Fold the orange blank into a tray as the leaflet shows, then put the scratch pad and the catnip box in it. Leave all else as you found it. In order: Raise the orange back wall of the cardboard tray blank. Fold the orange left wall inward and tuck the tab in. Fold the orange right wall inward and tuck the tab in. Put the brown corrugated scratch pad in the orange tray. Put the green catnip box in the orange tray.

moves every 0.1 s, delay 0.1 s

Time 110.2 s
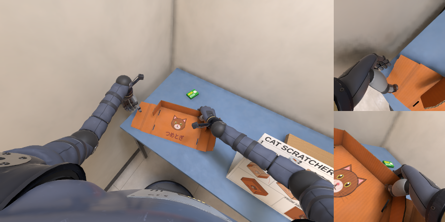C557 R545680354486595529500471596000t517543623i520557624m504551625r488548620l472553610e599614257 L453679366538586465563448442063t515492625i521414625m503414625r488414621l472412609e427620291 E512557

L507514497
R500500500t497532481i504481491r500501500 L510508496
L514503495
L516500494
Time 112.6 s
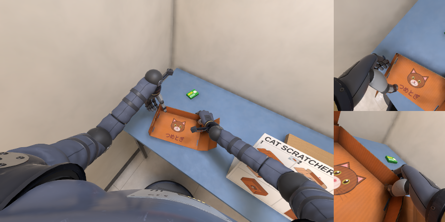C557 R545691354486595529501471596000t519543623i526557625m506551625r488548620l472553610e593618257 L489659354537586465563449442062t515492625i521416625m503414625r487414622l472412609e438621294 E512557

Ri498482492m501485491 L520511493e502496505
L518514494e502496505
L516516495i501502501e501497505
L511517496e500498504
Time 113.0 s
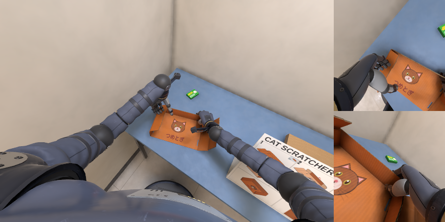C557 R546691354486595529500471596000t518544623i524558625m504551625r489548619l472553610e593618257 L498663351537586465563449442062t515492624i521415625m503414625r487414622l472412609e440619296 E512557

L505512498e499499502
L495498501
L483486505500499499500t500495500i500506500m501505500r500505499l500505500
L469484511501496499500
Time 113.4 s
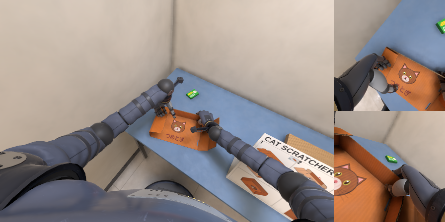C557 R545691354486595529501471596000t518544623i524558625m504551625r489548619l472553610e593618257 L501667350537586465563449442062t515492624i521417626m503414625r487414622l472412609e439618297 E512557

L461488514501493499500m500505500r500505500l500504500
L462493514502488498500t500496500i500501500m500505500r500504500l500504500
L468496512504484498500t500496500l500503500
L471499511504482498500t500493499i500504499m500502499
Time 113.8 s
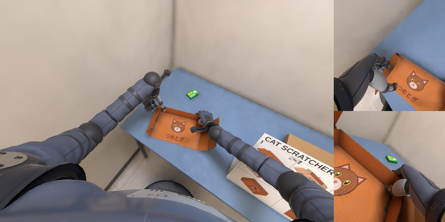C557 R545691354486595529501471596000t518544623i524558625m504551625r489548619l472553610e593618257 L487661355543586471568449448051t515487625i521423626m504420625r487420622l472418609e430617296 E512557

L471499512504482498500i500505499r500506500l500505500
L466499513504483499500t499500500i500499500m500501500r500501500l501500500e481499492
L462501514505486500500t500499501i500501501m500504501r500503500l500503500
L458506515504492503500
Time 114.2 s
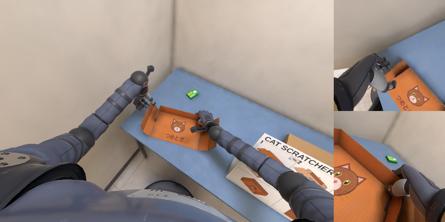C557 R545691354486595529501471596000t518544623i524558625m504551625r489548620l472553610e593618257 L476661360550586487577449462042t515481624i521426625m504422624r487424621l472423609e422618292 E512557

Rt493531481m501485490r500496497 L461511513503497505500t500494500i500503500m500501500
L470513510502500506500t500499500i500501500m500501500
L481512506502500505500m500501500
L491506503
